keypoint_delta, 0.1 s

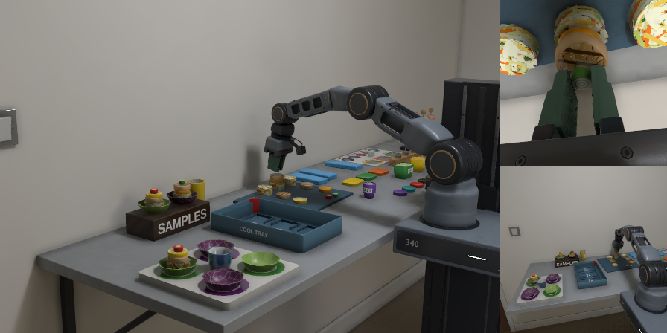R 88 520 2204, -16 98 12, -61 -1 -79, 17. Base. Camera 609, 0 23 97, 100 -1 0

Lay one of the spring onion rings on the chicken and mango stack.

R500502500498501497503501504 B500500500
